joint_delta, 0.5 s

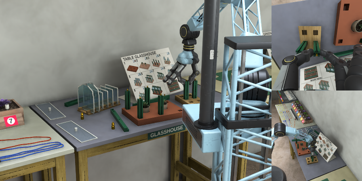R joints 17 38 31 100 -22 48 -81, 736 68 132, 0 4 -100, -23 97 4, 14, tips 0 -20 174, 30 119 162, 0 17 176, -30 117 164. Torso joints 471. Base. Camera -1418 648 792, 94 -13 -31, -14 -99 -1

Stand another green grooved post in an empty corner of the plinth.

R507480509500512519494486t500531484i500485510m500456473r500491506
